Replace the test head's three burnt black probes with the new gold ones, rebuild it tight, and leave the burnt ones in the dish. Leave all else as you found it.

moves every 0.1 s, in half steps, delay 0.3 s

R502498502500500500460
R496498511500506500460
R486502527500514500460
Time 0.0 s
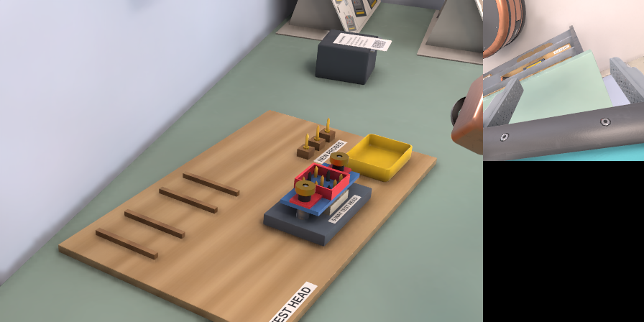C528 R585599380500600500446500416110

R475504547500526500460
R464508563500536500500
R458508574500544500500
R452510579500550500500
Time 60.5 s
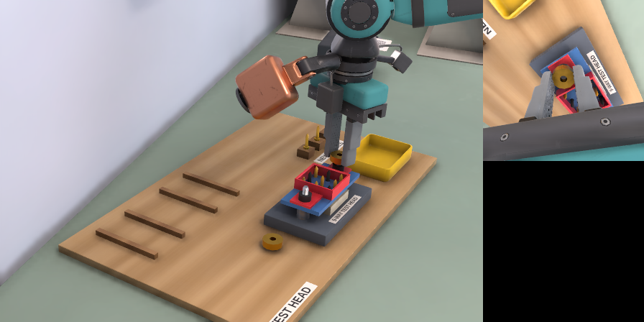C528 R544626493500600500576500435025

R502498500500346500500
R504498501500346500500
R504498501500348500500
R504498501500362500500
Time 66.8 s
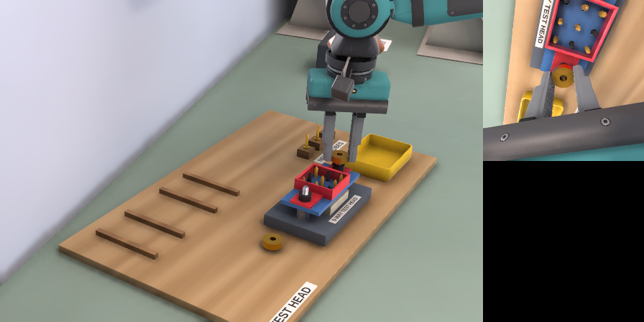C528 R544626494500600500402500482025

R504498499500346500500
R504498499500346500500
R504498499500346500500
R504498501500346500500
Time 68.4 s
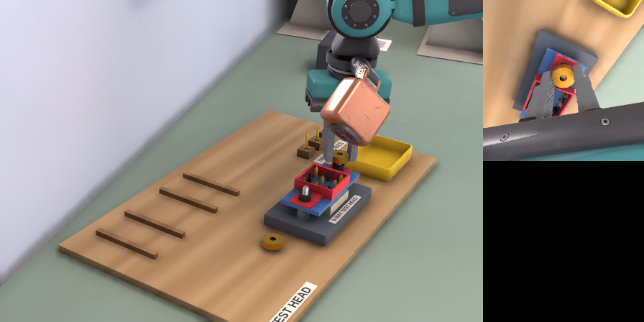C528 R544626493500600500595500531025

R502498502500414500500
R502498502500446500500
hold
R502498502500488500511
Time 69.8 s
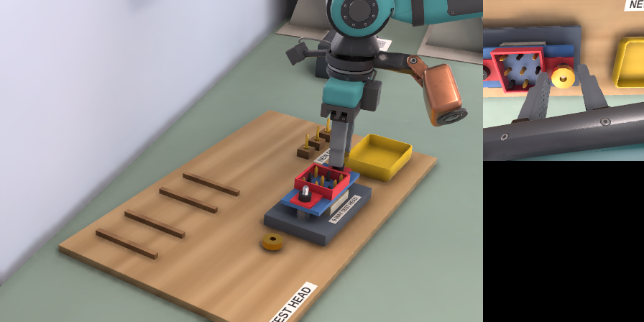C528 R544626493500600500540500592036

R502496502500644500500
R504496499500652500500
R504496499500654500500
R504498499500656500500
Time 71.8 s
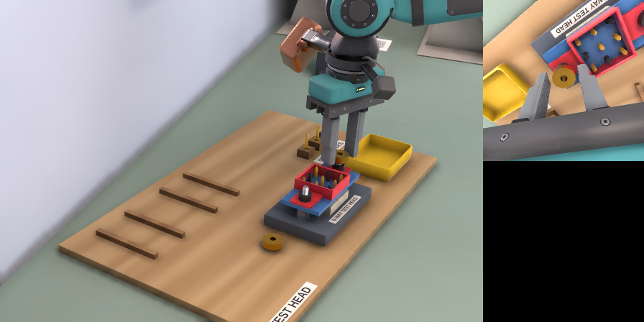C528 R544626494500600500409500458036

R504496499500656500500
R504496499500654498500
R504498501500640498500
R502498502500618498500
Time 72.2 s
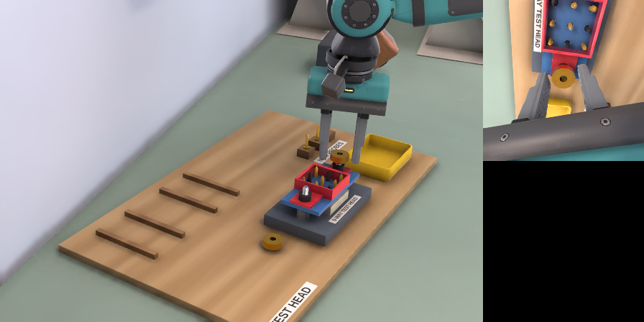C528 R544626493499600500407499537036

R502498502500580500500
R502498500500546500500
hold
R502498500500506500464
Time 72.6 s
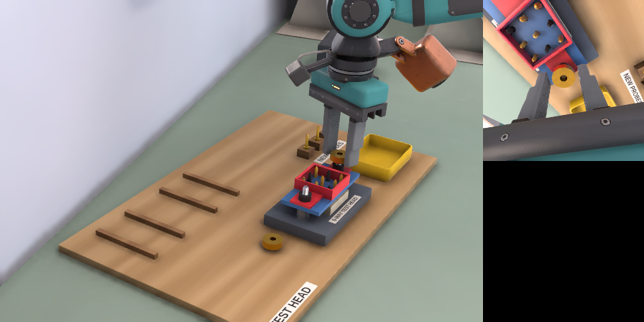C528 R544626494500600500454500589036

hold
hold
hold
R502496502500494500500
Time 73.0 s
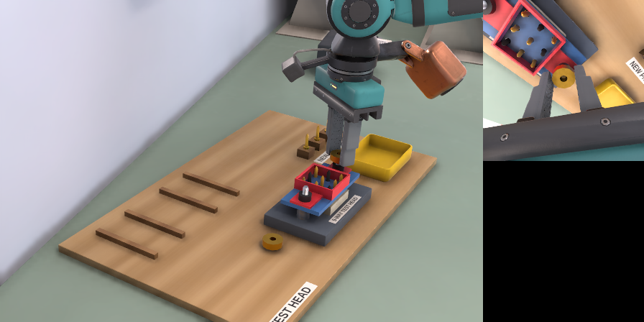C528 R544626493500600500459500591025

R502496502500470500500
R502496502500440500500
R502496500500406500500
R502496500500378500500
R502496500500362500500
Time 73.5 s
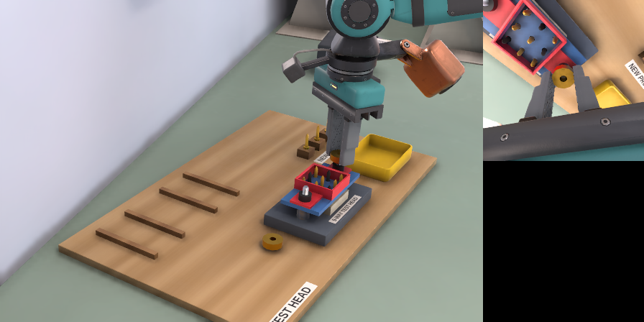C528 R544626493500600500448500585025

R502496500498354500500
R502496500498352500500
R502494500500352500500
R502494500500352500500
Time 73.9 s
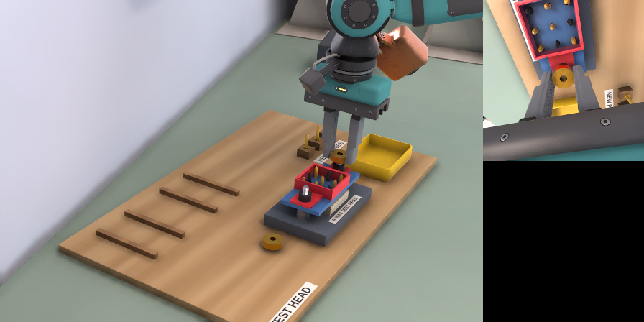C528 R544626494500600500406500534025

R502494500500350500500
R504494499500350500500
R504494499500350500500
R504494501498350500500
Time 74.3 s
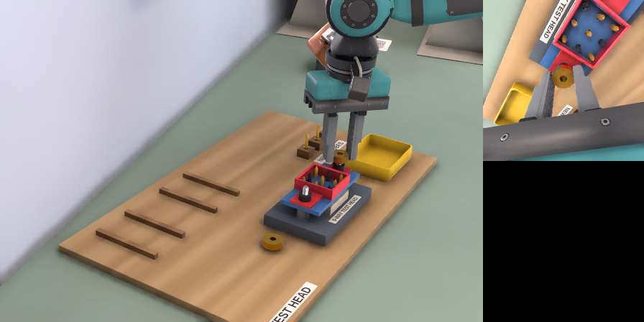C528 R544626494500600500409500458025

R504494501498350500500
R504494501498350500500
R504492501498350500500
R504492501498352500500
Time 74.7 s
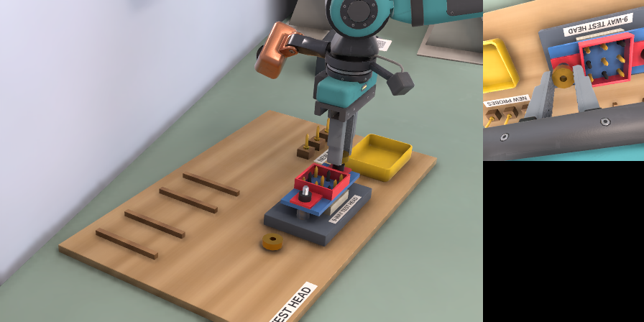C528 R544626493500600500467500406025

R504492501498352500500
R504492501498352500500
R504492501498350500500
R504492501498350500500
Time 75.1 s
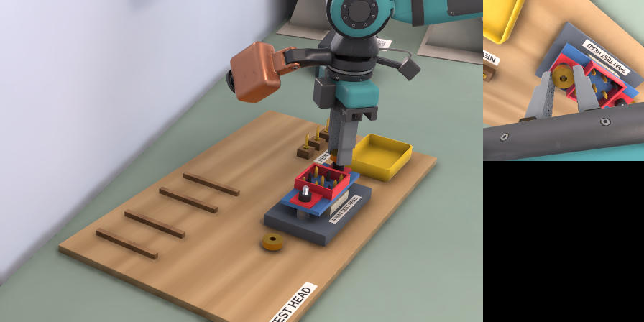C528 R544626493500600500544500410025

R504492501500350500500
R504492501500350500500
R502492502500350500500
R502490502500350500500
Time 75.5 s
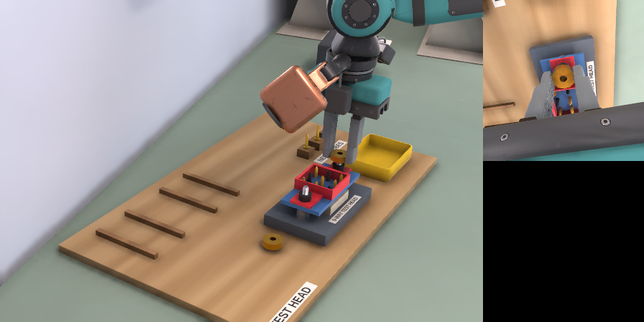C528 R544626493500600500595500469025

R502490502500354500500
R502490502500366500500
R502490502500386500500
R502490502500422500500
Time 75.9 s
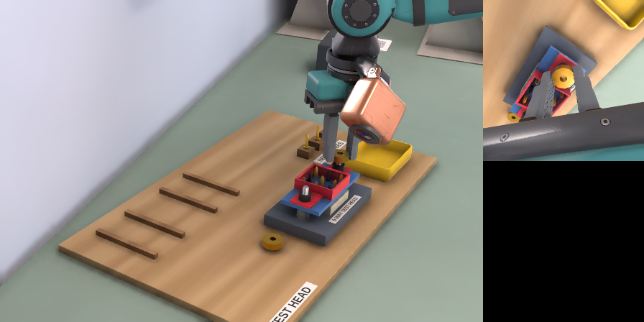C528 R544626493500600500589500546025

hold
hold
hold
hold
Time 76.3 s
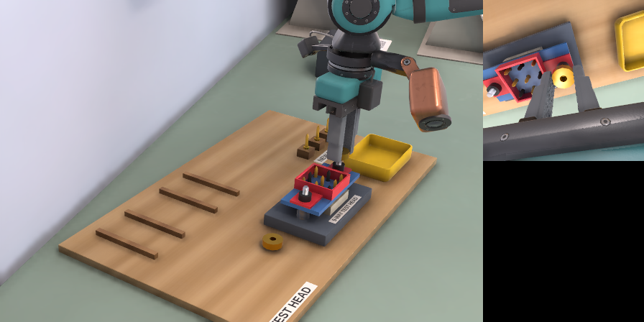C528 R544624494500600500556501583025

hold
R502482502
R499468504500502500500
R482464513500512500500
R463472524500524500500
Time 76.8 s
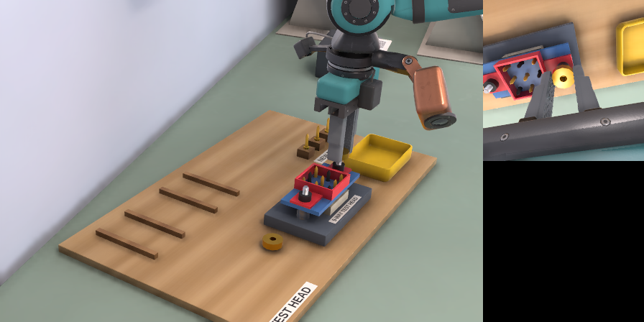C528 R544625494500600500554500584025

R447486533500538500500
R439496538500544500500
R438504541500548500500
R440510540500550500500
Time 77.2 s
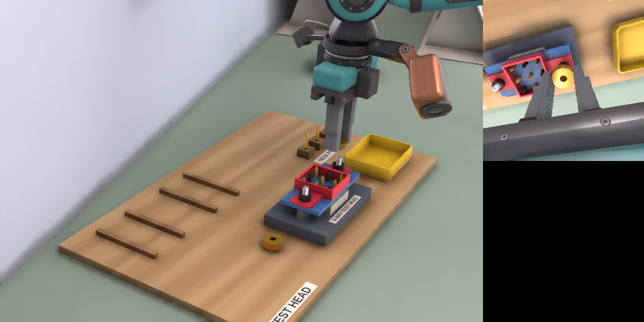C528 R541620496500600500560500580025

R447524535500552500500
R458538527500552502500
R473554519500550502500
R488564510500550502500
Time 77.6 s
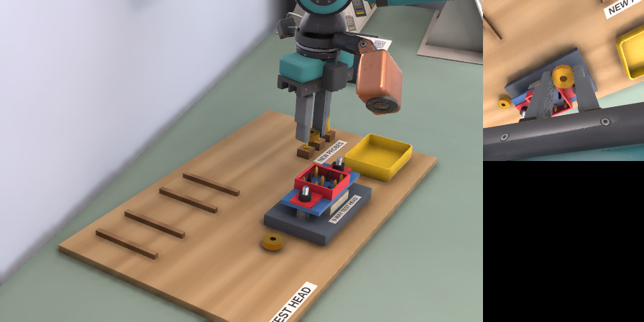C528 R531621502501600499578500563025

R497572505500548500500
R500572502500544500500
R502562502500532500500
R502550502500520502500
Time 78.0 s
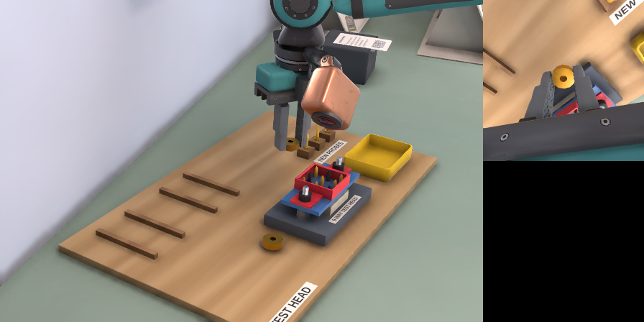C528 R526630504500600500592500539025

R504530501500510502500
R504516499500504500511
R502504500500502500500
hold
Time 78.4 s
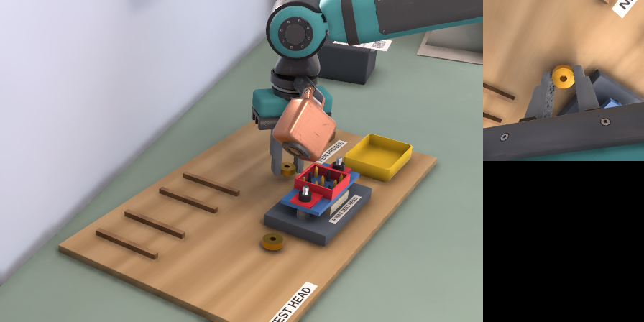C528 R526639505500600500597500523025

hold
hold
hold
R502480502
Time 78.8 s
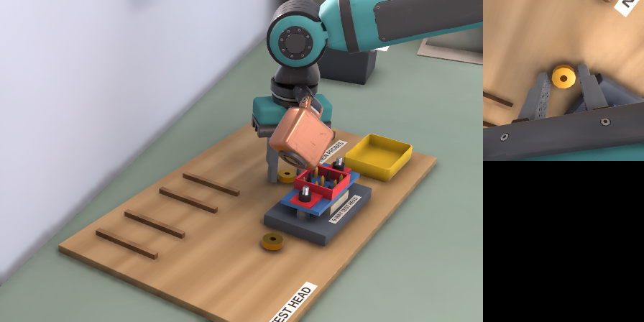C528 R526641505500600500598500521036

R502462502500504500500
R502438502500514500500
R504424499500528500500
R504416497500540500500
R507414491500548500500
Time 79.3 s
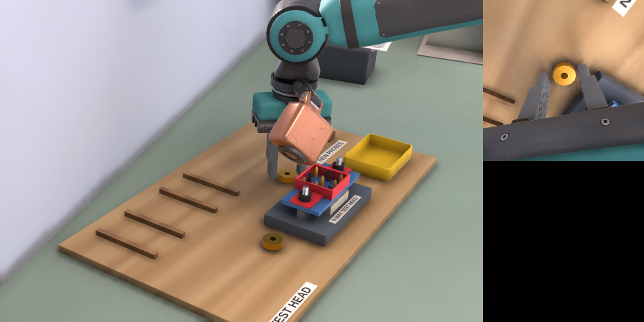C528 R526637505500600500598500520036

R516428473500552500500
R525444453500554500534
R534466436500554500500
R538482427500554500500
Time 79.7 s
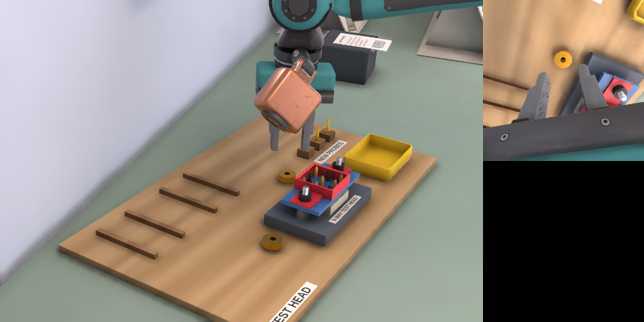C528 R527625503500600500600500497036

R542494422500552500500
R542500422500552500500
R537502429500544500500
R533502440500536502500
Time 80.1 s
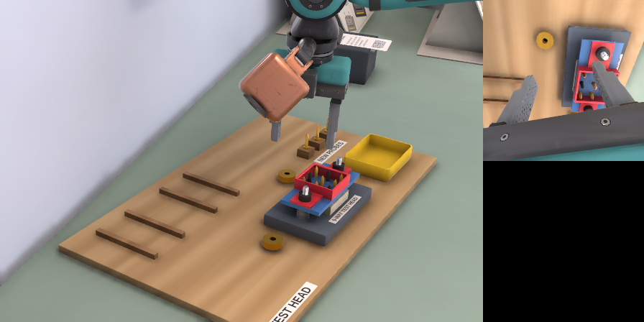C528 R532621493500600500595500468070

R522502460
R514498477500512500500
hold
hold
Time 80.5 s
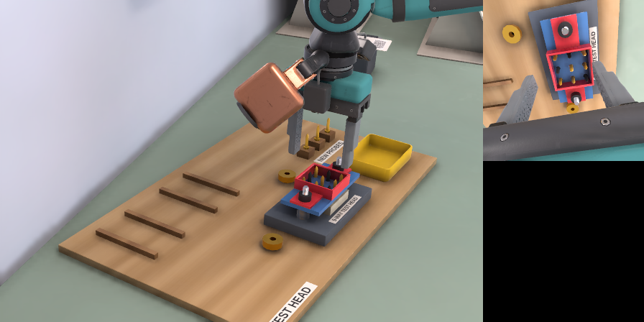C528 R537622483500600500586500449070

hold
R502498502
hold
hold
hold
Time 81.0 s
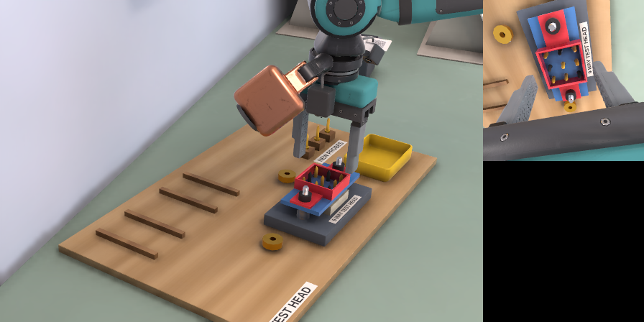C528 R537622482501600500585500447070

R502498502
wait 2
R502510502
R502522500498500502500
R502538500
R502544500
R502544500
R502538500
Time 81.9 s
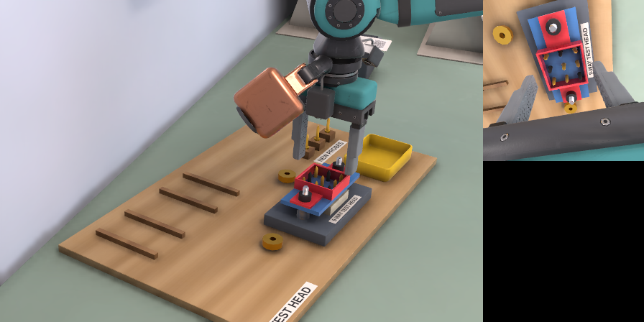C528 R537624482500600500585500447070

R502528502
R502518502
hold
hold
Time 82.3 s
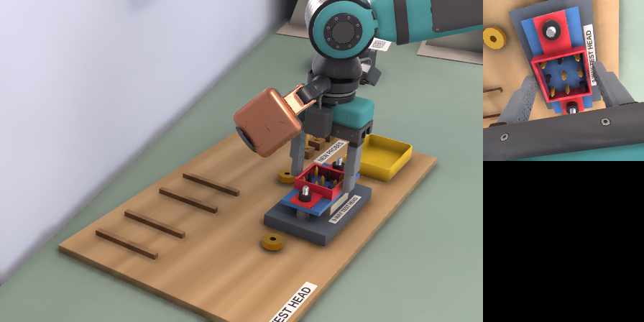C528 R537631482500600500585500447070

hold
R502498500500500500460
R502498500500500500460
R502498500500500500460
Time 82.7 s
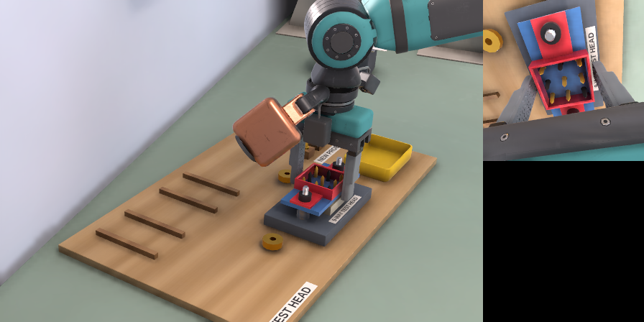C528 R537633482500600500585500447070

R502498500500500500490
R502498500500500500490
R502498502500500500490
hold
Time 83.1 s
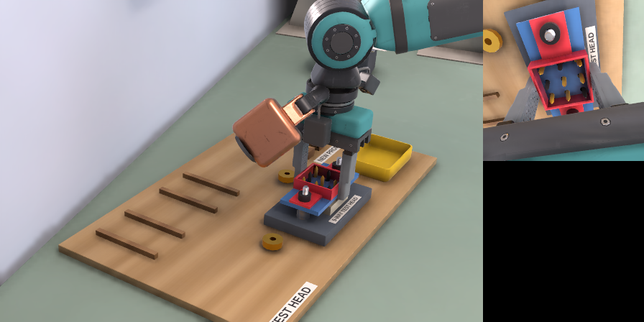C528 R537633482500600499585500447059

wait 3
R502486500
R502472500
R502456500
R500444502
R490436504
R473434507
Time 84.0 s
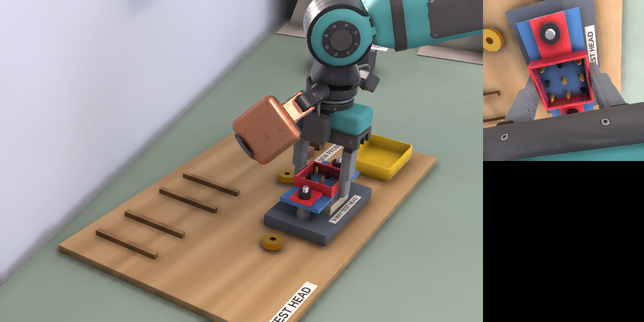C528 R537630482500600500585500447059

R436452515
R404474520
R378496524
R367508526
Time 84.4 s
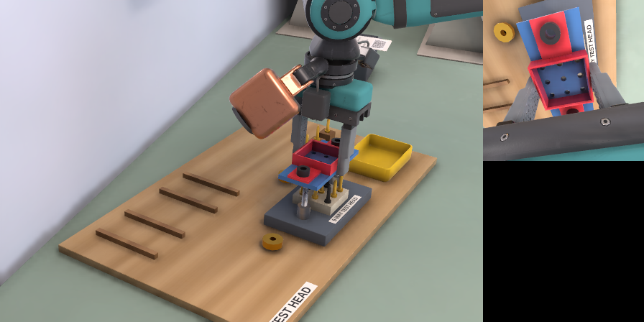C528 R532621483500600499585500447059

R365514529
R367522528
R379542526
R396564521
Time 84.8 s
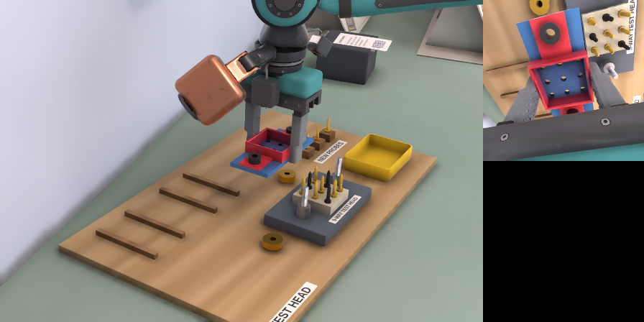C528 R514622487500600499585499447059

R430578516
R461580509
R487566504
R498550500
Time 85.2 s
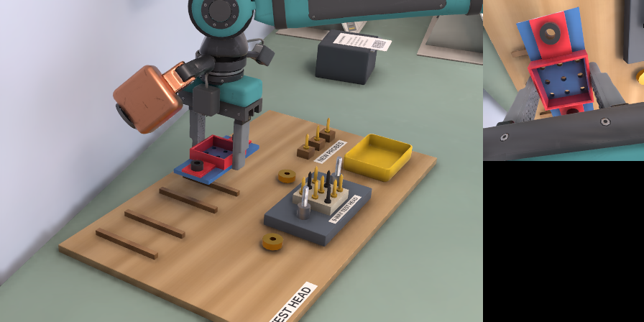C528 R496630490500600499585499447059

R502530500
R502516500500500500511
hold
hold
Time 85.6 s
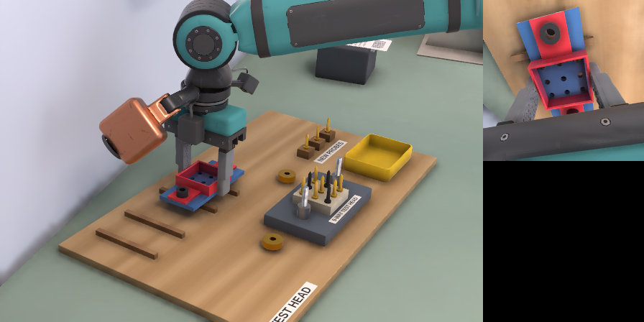C528 R494640491500600500585500447059

hold
hold
hold
hold
hold
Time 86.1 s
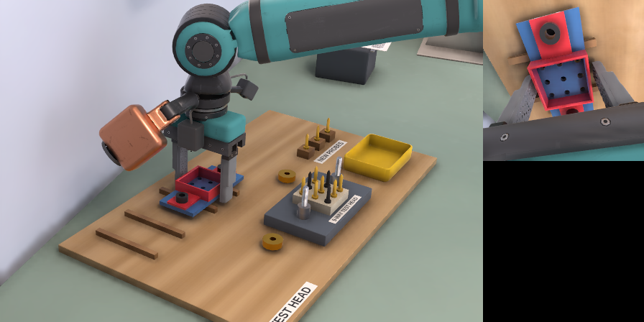C528 R494640490500600500585500447070

R502496500
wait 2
R502476500
R504452499
R514418500
R530396497
R563400491
R597418486500500502460
R627446481500500500460
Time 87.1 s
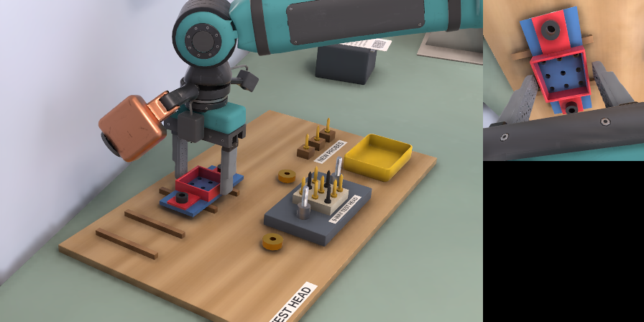C528 R495634490500600500585500447070

R643466480500500500460
R649482479500500500463
R643492480
R615508483
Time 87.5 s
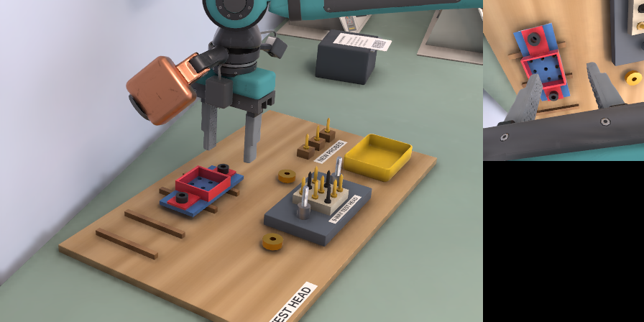C528 R509622488500600500585500447036

R579522489
R544524495
hold
R510504498
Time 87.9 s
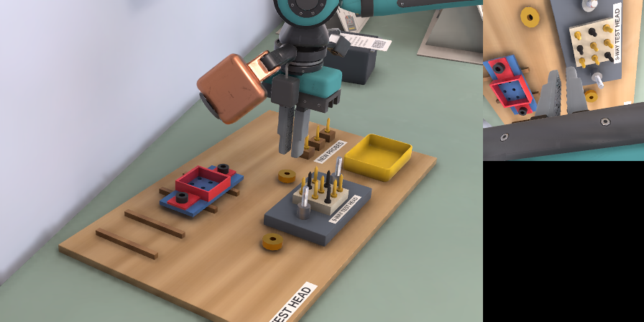C528 R529621485499600500585501447009

R506500499
hold
hold
R502508502
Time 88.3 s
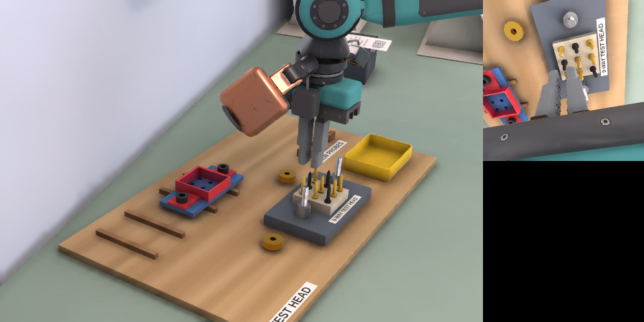C528 R533624485500600500585500447009

R502520500
R502530500
R502532500
R504526499
R504518501
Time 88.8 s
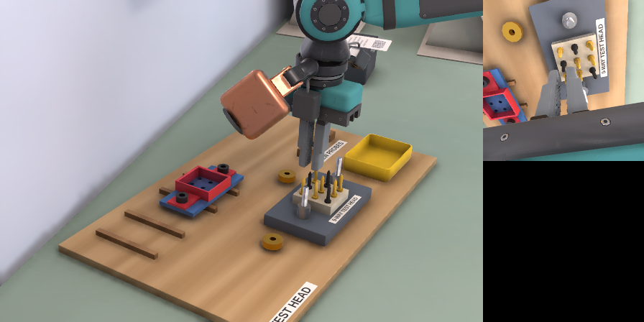C528 R533626485500600500585500447009

hold
hold
hold
R502498500500500500491
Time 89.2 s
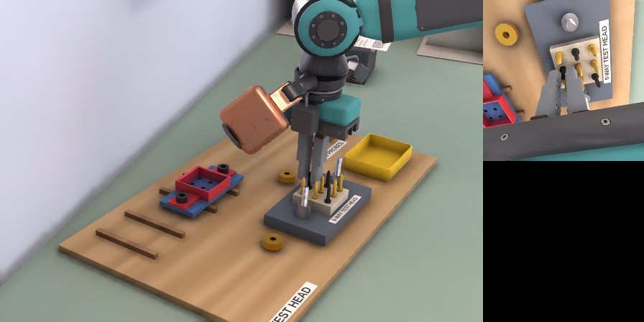C528 R533630484500600500585500447009

hold
hold
hold
hold
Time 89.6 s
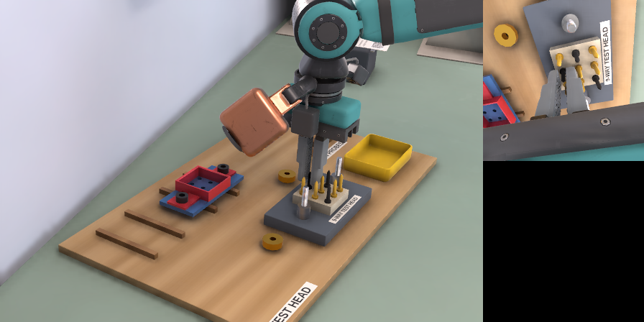C528 R533631485500600500585500447004

hold
R502484500
R502466500
R502436500
R507410505
R524406522496500503500
